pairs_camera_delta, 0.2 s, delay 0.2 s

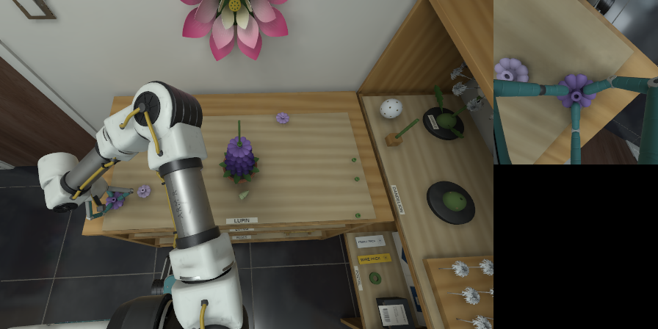R -468 135 835, -2 41 91, -99 13 -8, 26, tips 0 -19 166, 17 10 167, -17 10 167. Base. Camera 1587, 2 -40 -91

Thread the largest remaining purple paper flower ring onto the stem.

position x=+0 y=+1 z=+1 rotation rx=-0.1 ry=-0.1 rz=+0.0 grip=-16 thumb thumb_x=+0 thumb_y=+8 thumb_z=+1 index index_x=-8 index_y=-4 index_z=+0 middle middle_x=+8 middle_y=-4 middle_z=+0
